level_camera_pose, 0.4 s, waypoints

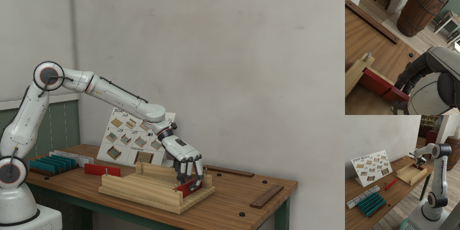R 51 493 1376, 2 100 -2, 82 -3 -57, 21, tips 22 45 177, 33 87 178, 9 87 178, -14 58 84, -31 58 75. Base. Camera 558, 0 16 99, 100 2 0
R513623594502600498582497443021t500500500i500500500m500500500r500500500l500500500 B500500500

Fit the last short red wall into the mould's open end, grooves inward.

R513619594503600498582497443023t500499500i500501500m500503500r500500506l501498509
